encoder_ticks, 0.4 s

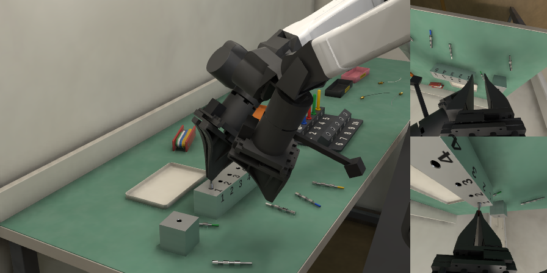R joints 45 45 71 21 87 -4, 468 121 879, 44 51 -74, -77 64 -1, 3. L joints 17 -9 132 30 87 25, 330 185 903, 41 -19 -89, -7 97 -24, 24. Camera 87 997 1354, 38 -84 -39, -91 -41 -1
2563,2564,2859,2287,3038,2005,3,2247,1947,3547,2392,3034,2333,24

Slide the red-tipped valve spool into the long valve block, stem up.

2563,2572,2874,2264,3038,2005,1,2247,1947,3547,2392,3034,2333,24
